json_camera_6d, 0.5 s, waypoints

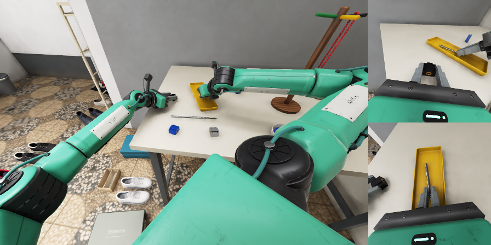R 102 -135 703, -21 10 97, 95 -22 22, 7. L -64 -133 697, 63 -24 74, 75 46 -48, 33. Camera 404, 0 -73 -69
{"right": {"position": [0.102, -0.135, 0.703], "rotation": [-0.233, -0.971, 0.047, 0.951, -0.217, 0.222], "gripper": 0.007}, "left": {"position": [-0.064, -0.133, 0.697], "rotation": [0.228, -0.854, -0.467, 0.746, 0.461, -0.480], "gripper": 0.033}}

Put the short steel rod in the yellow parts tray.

{"right": {"position": [0.104, -0.138, 0.694], "rotation": [-0.232, -0.971, 0.049, 0.951, -0.216, 0.222], "gripper": 0.020}, "left": {"position": [-0.064, -0.133, 0.697], "rotation": [0.229, -0.854, -0.467, 0.746, 0.462, -0.479], "gripper": 0.056}}
